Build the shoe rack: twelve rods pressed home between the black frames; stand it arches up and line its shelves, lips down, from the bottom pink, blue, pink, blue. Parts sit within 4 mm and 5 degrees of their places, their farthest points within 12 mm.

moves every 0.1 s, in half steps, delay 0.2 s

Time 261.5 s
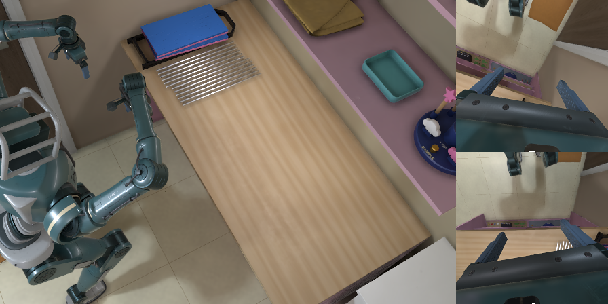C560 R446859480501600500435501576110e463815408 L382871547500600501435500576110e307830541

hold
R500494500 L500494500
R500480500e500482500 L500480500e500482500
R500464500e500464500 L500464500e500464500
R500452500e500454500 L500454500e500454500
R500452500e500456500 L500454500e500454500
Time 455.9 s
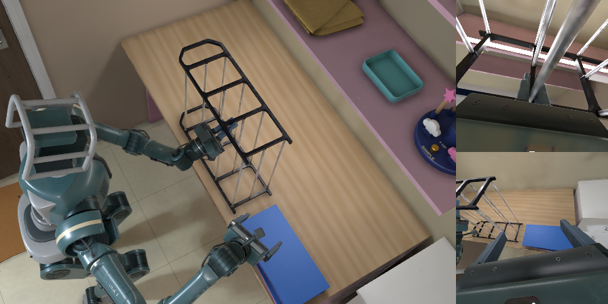C560 R545822371556557560573500432110e466840309 L527830466578454544451500587010e438899482

hold
hold
hold
R500500500500500500460 L500508500500500502510
R500500500500500500460 L500508500500500502506
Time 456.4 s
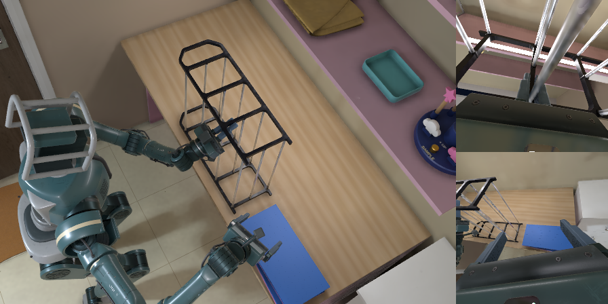C560 R545822371556557560573500432110e466840309 L527830466578454543451500587010e438899482

R500500500500500500460
R500500500500500500460
R500500500500500500460
R502500500500500500460
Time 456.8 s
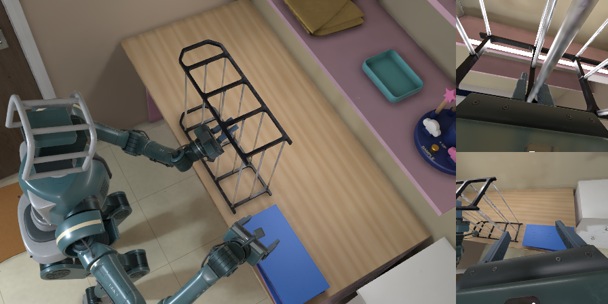C560 R545822371556557560573500432083e466840309 L527831466578455544451500587020e437899482

R500500500500500500460
R500500500500500500460
R500500500500500500460
R500500500500500500460
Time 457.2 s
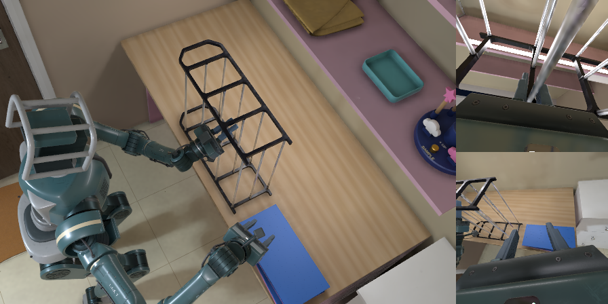C560 R545822371556557560573500432047e466840309 L527831466578455543451500587016e437899482

R500500500500500500462
hold
hold
hold
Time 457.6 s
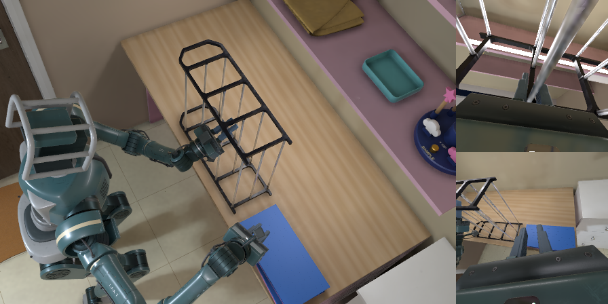C560 R545822371556557560573500432016e466840309 L527831466578455544451500587016e437899482

hold
hold
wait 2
L497502497
L487508493
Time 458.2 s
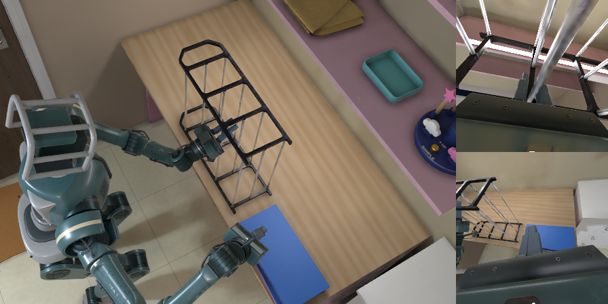C560 R545822371556557560573500432000e466840309 L527831466578455544451500587016e437899482

L473516485
L458524477e480524499
R498498508 L449528473
R497496520 L445528474
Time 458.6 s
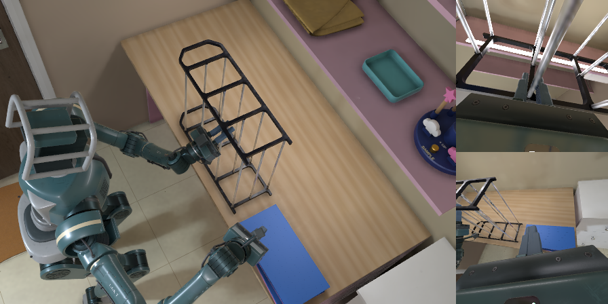C560 R545822371556557560573500432000e466840309 L523834464578455543451500587016e436901482

R496492540500498500500 L443510496499502504500
R495486561 L447480530498506510500
R492482581500498500500 L450458558497508514500e492502533
R490480588500496498500 L451446570496508516500e502492540
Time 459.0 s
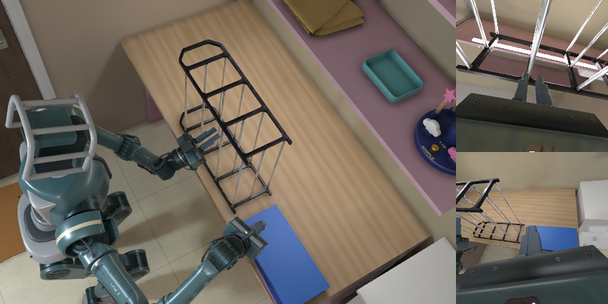C560 R544821378556557560574500432000e469839311 L510836463580458542453499588016e429908483

R492480589 L454444575496508516500e513482540
R492482589502496500500 L458444576496508517500e519474540
R492484591 L465450582494510523500e526462544
R490484590 L472458586493514529500e529450549
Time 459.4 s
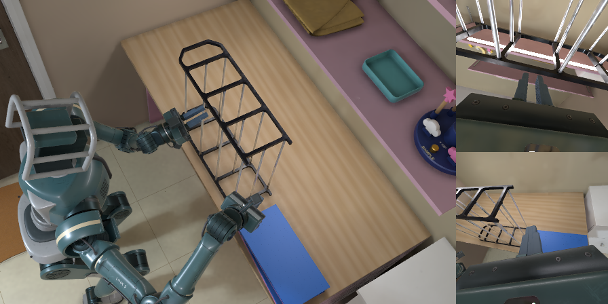C560 R543817397554557562575500434000e476834319 L500824479587469538459497591016e431905491

R490486590500496498500 L486470589493518535500
R491490593 L502484591491522543500
R492498591502496500500 L516498593488524548500
R492500591 L521504590487526550500
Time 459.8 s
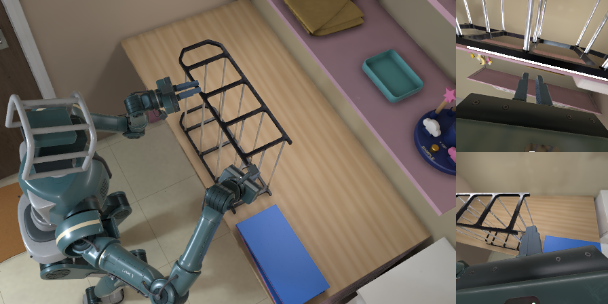C560 R540814417553556563577500436000e482829330 L497818498596494528472493596016e437893502

R492502591500498498500 L522506586488526548500
R492506591500496498500e517482554 L518506583488526547500
R492510591 L516506574489524543500e501424552
R490512590502496500500 L512504561491518537500e490432555
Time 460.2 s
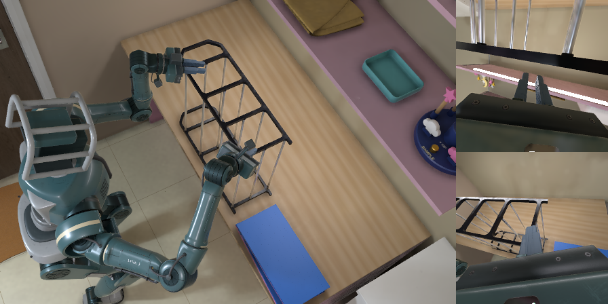C560 R538814436552556565578500438000e487825342 L501819516595530508493495600016e441877512

R490514590 L507504547493512527500e484448548
R492516589500498498500 L505504530496508517500e485466533
R492514589500496498500 L502502515498504508500e491482518
R491516584 L500500506e496494507
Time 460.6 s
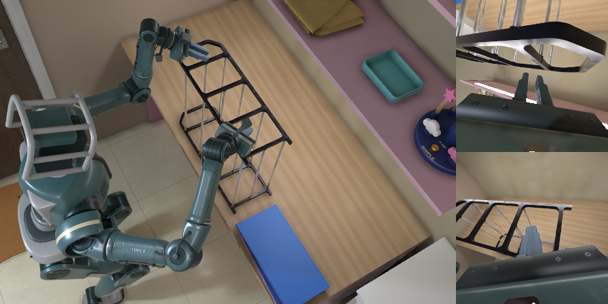C560 R536817455551555566579500439000e490823355 L504820526587549496505500600016e438865522

R493512570502498500500 L501498502500500500500
R494508550
R497504528 L500500498
R500502510
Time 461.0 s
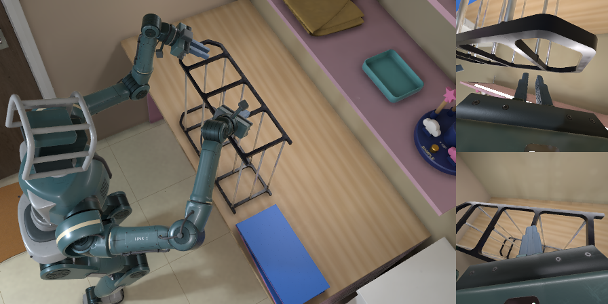C560 R535820469549555567581500441000e491822365 L504820527586550495505500600016e438864523

hold
hold
hold
R500500500
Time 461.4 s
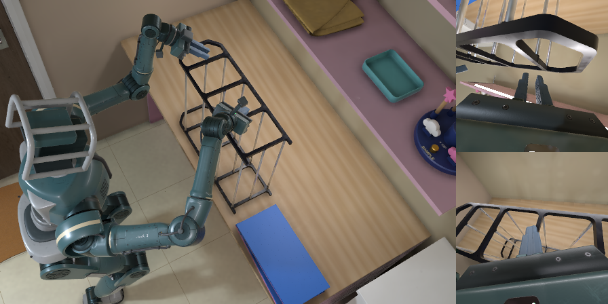C560 R535820471549555568581500441000e491822368 L504820527586550496505500600016e438864523

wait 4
L502502500
hold
hold
hold
R499512504 L500510500500500500484
R498524508 L500522500e487518511
R498534510 L500528502e482522516
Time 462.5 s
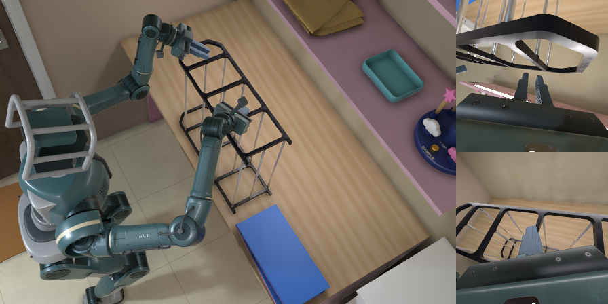C560 R535820471549555568581500441000e491822368 L504820527586550496505500600016e438865523

R498534508 L500528502e479522517
R499528504 L502524500e482518514
R500520502 L502520500e485516511
R501522502
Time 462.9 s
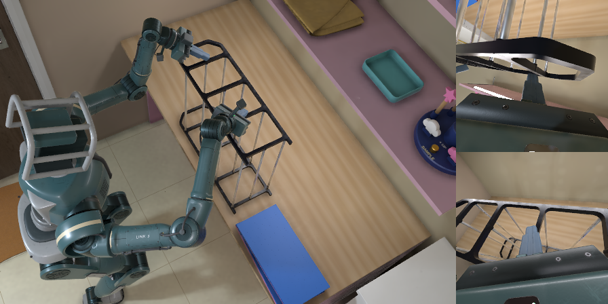C560 R534826473549555568581500441000e492825368 L504825527587550496505500600000e435869525

R505522503
hold
R506522501495500503500
hold
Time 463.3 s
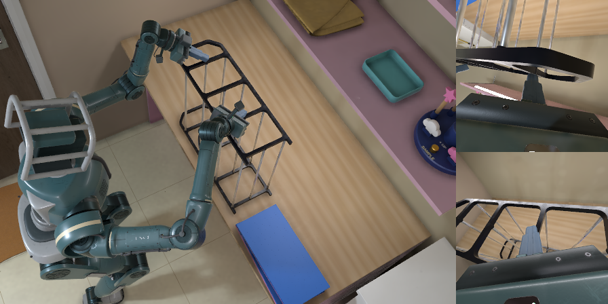C560 R533826473550552569581500441000e492825367 L503826527588548496505500600000e433870527

hold
R508526502 L508520502e495504505
R508530502 L510524502e489506510
R509534504 L509530504e484508513
R511538505 L511536505e485510511
R511544505 L513542505
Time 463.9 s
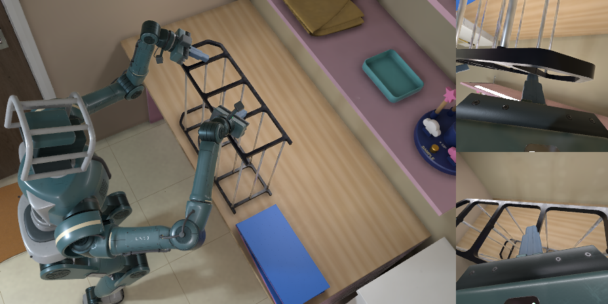C560 R533826473550552569581500441000e492826367 L503826527588547496505499600000e431871529

R514550503 L517548506
R515556506 L519552507
R517560506 L519556507
R517562506 L519558507
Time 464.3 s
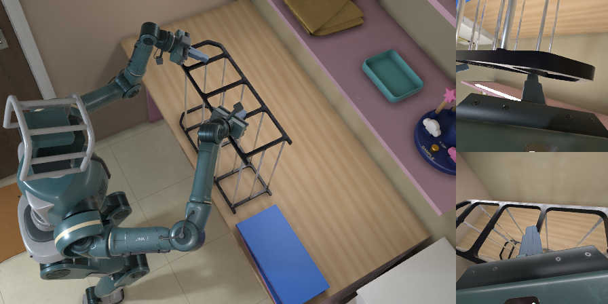C560 R533826473551550570581500442000e493827366 L503826527589545496505499600000e430873529

R517564506 L521558507
L521558507
hold
hold
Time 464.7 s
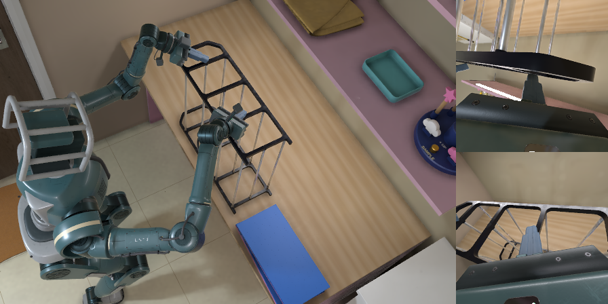C560 R533827473551548571581500442000e493827366 L503827527590543496505499600000e429874529

hold
hold
R516552504 L517546506
R514540503 L513534505
R510526502 L510520502
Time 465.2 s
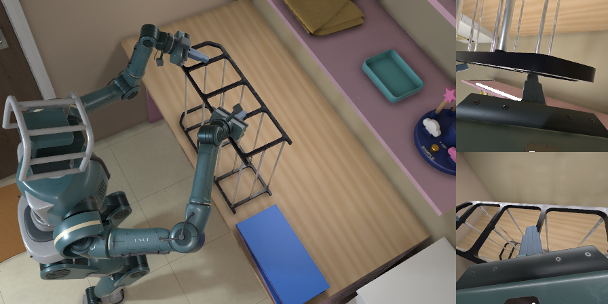C560 R533827473551549571581500442000e493827366 L503827527590544496505499600000e429874529

R508508502 L506502500
R506486500492500506500 L504480499e503460511
R507466496495498503500 L503460495e500446516
R517458480500488500500 L510458468500504502500
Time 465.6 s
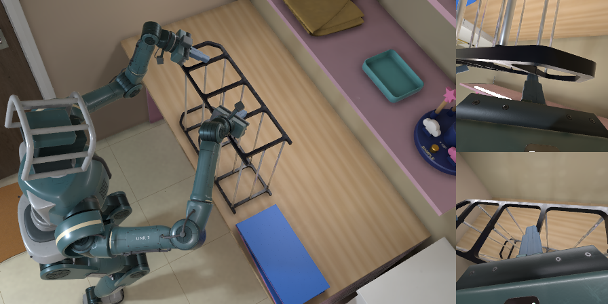C560 R534826473549554568581500441000e492825367 L504826527587549495505500600000e430869530

R536472464500478500500 L524472436500506502500
R560492443500470500500 L540490413501510502500
R568500435500462500500 L545498404501510502500
R568500433500460500500 L543502402500510502500
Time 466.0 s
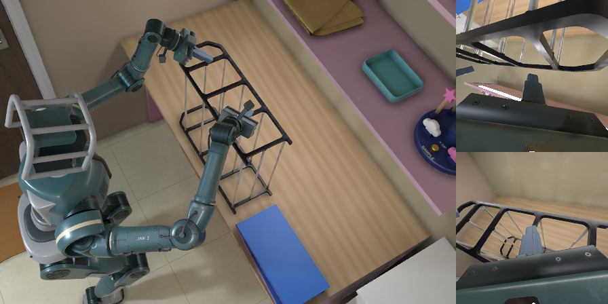C560 R540820468542554573587500450000e492825367 L508819518586551493508500600000e433862529

R566502436500462498500 L544502398500512500500
R553508445500468498500 L544502400502512500500
R542514457500476498500 L544502400500512502500
R522524477500486498500 L542500399500512502500
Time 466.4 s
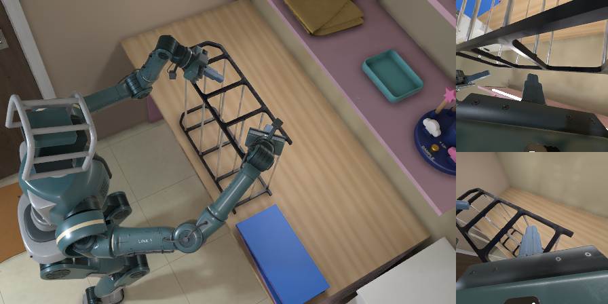C560 R555820453518554582598501478000e493829369 L518819494584552485518500598000e443858517

R508532492 L543500402500510500500
R503532497 L543500402500510500500
R502524499 L542500399500512500500
R502512500 L542500399501512502500
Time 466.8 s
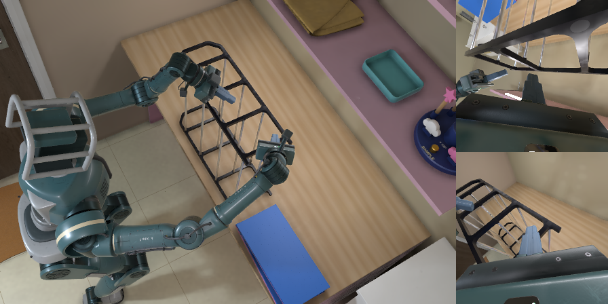C560 R558826450513554583599500484000e494832369 L528819473582553478525500597000e449854506

L543500402501512502500
R502508500 L544502400500512500500
L543502404500510500500
L538506415500508500500
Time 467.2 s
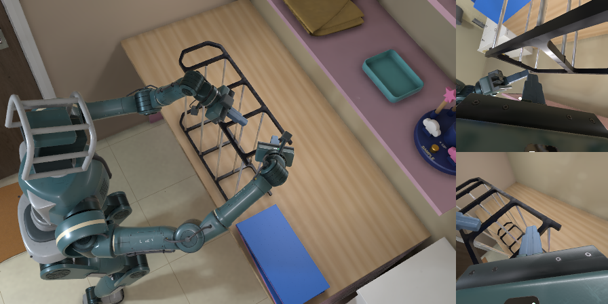C560 R558827450514553583599500484000e494833368 L535819454579554473533500594000e453849496

L532512432500508500500e504478458
L520524462e500496492
L507532487e501512511
L502532500
